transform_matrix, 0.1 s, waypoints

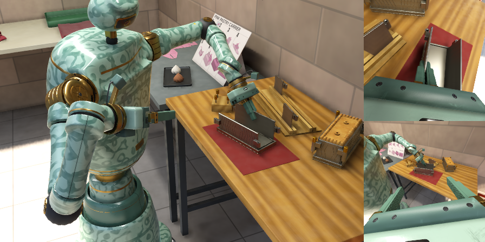R 375 -279 333, 23 91 -35, 96 -16 22, 110. L 520 240 79, 58 -31 -75, -48 -88 -1, 2. Base. Camera 797 -1020 799, -36 79 -50, 92 40 -4
right matrix: -0.143 0.962 0.234 0.375 0.384 -0.164 0.909 -0.279 0.912 0.220 -0.346 0.333; gripper: 0.110
left matrix: 0.659 -0.480 0.579 0.520 -0.364 -0.877 -0.312 0.240 0.658 -0.005 -0.753 0.079; gripper: 0.002
base: 0.000 0.000 0.000

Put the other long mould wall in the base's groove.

right matrix: -0.144 0.961 0.235 0.375 0.384 -0.164 0.909 -0.279 0.912 0.220 -0.345 0.333
left matrix: 0.657 -0.495 0.569 0.520 -0.372 -0.869 -0.326 0.240 0.655 0.002 -0.755 0.069; gripper: 0.000
